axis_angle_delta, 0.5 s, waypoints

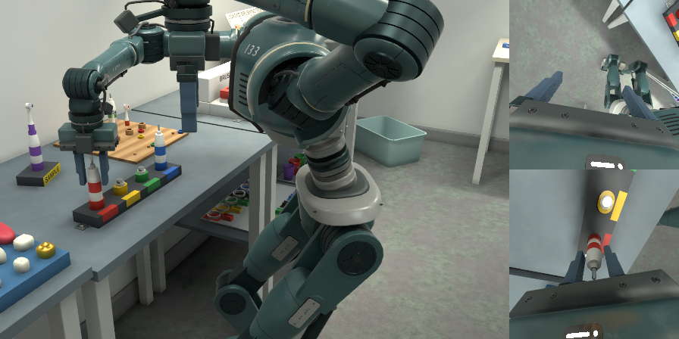R 459 49 894, 0 0 -100, -100 5 0, 36. L 234 345 1138, 0 0 -100, 0 -100 0, 110. Base. Camera 199 1117 1381, -7 -91 -40, -100 8 1

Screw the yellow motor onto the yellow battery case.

right position: 0.4 -2.2 6.9; rotation: 0.00 -0.03 1.00 6.3
left position: 0.0 0.0 0.0
base: 0.0 0.0 0.0
